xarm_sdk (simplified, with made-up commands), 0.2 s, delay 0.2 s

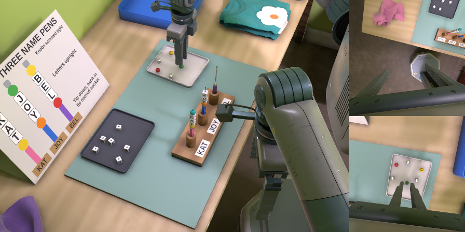R 529 -345 56, 0 0 -100, -38 -93 0, 24. L 363 299 332, 0 0 -100, 0 -100 0, 128. Base. Camera 513 771 1098, 2 -64 -77, -100 -3 0
right.set_servo_cartesian([528.7, -345.1, 56.1, 179.9, 0.0, -22.3])
right.set_gripper_position(158)
left.set_servo_cartesian([363.4, 298.7, 332.2, 180.0, 0.1, 0.1])
left.set_gripper_position(850)
base.move(0.0, 0.0, 0.0)

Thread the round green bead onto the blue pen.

right.set_servo_cartesian([528.6, -345.1, 35.8, 179.9, 0.0, -22.8])
left.set_servo_cartesian([363.4, 298.5, 332.3, 179.9, 0.2, 0.1])
base.move(0.0, 0.1, 0.0)
